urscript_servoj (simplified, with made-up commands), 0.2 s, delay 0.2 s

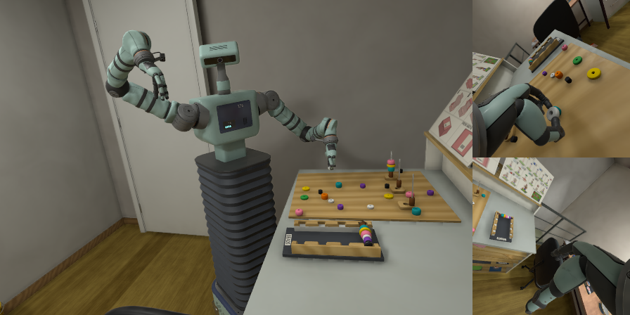R joints 39 127 -9 101 149 -91 42, 339 -421 513, 0 0 -100, 100 0 0, 81, tips 13 -10 103, 18 89 104, 3 90 105. L joints 9 43 -6 116 82 -91 17, 407 267 80, -1 -1 -100, -79 61 0, 10, tips 15 -23 90, 15 -55 91, 6 -37 55. Torso joints 399. Base. Camera 1289 -704 565, -84 47 -29, 52 85 -13
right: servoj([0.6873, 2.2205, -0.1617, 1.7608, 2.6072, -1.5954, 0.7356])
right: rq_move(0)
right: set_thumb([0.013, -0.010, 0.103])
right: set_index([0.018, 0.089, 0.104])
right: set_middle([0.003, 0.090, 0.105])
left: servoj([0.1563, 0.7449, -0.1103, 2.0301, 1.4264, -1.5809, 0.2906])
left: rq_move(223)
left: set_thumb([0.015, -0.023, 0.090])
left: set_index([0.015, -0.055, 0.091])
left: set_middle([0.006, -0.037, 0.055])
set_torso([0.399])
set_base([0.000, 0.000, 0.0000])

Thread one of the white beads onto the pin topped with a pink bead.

right: servoj([0.6855, 2.2208, -0.1599, 1.7598, 2.6079, -1.5962, 0.7356])
left: servoj([0.2960, 0.8126, -0.0374, 1.8133, 1.4254, -1.5897, 0.3814])
left: rq_move(255)
left: set_thumb([0.014, -0.029, 0.088])
left: set_index([0.016, -0.048, 0.089])
left: set_middle([0.005, -0.037, 0.054])
set_base([0.000, 0.000, -0.0005])
